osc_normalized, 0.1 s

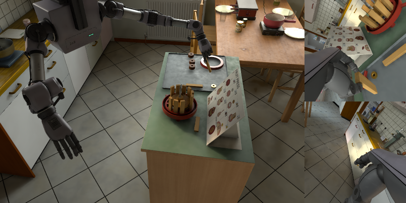R 592 -425 1182, 0 0 -100, 100 0 0, 96, tips 15 -12 123, 26 105 124, 5 106 125, -16 106 122, -40 102 103. L 480 684 986, 31 23 -92, -71 70 -6, 10, tips 14 -30 125, 22 -66 126, 5 -44 68, -12 -41 61, -27 -39 55. Base. Camera 1247 -609 1929, -53 51 -67, 72 70 -3

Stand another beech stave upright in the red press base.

[0.000, 0.000, 0.000, 0.000, 0.000, 0.000, -1.00, 0.000, 0.000, 0.000, 0.000, 0.000, 0.000, 0.000, 0.000, 0.000, 0.000, 0.000, 0.000, 0.000, 0.000, 0.000, 0.042, -0.145, 0.084, -0.026, 0.034, 0.013, 1.00, 0.000, -0.007, -0.006, 0.000, 0.000, 0.000, 0.000, 0.000, -0.008, 0.000, 0.000, 0.000, 0.000, 0.000, 0.000, 0.000, 0.000, 0.000]
